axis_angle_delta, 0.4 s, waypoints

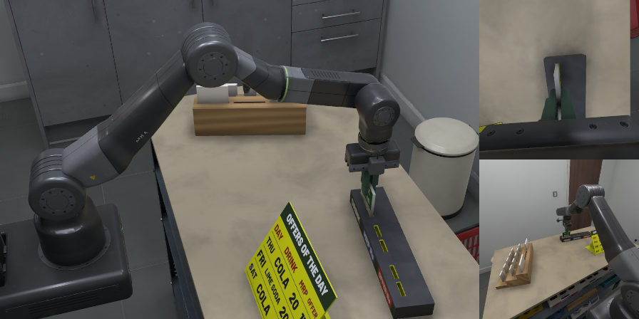R 738 -109 83, 0 0 -100, 99 -15 0, 5. Base. Camera 196 -1114 1047, 18 77 -62, 96 -26 -4

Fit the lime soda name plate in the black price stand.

position: 0.0 0.0 -1.3; rotation: 0.85 -0.46 -0.26 0.1; gripper: 2.6
base: 0.0 0.0 0.0
